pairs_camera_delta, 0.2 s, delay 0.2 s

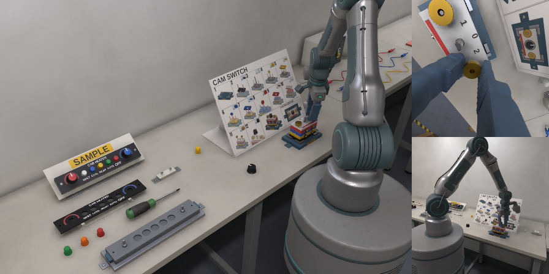R 409 -92 1584, 0 74 67, 0 -67 74, 23. Base. Camera 956, 0 -81 -59

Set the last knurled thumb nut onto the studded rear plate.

position x=-2 y=+0 z=+1 rotation rx=+0.4 ry=-8.2 rz=-6.0 grip=+15 | base forward=+0 left=+0 turn_left=+0.0
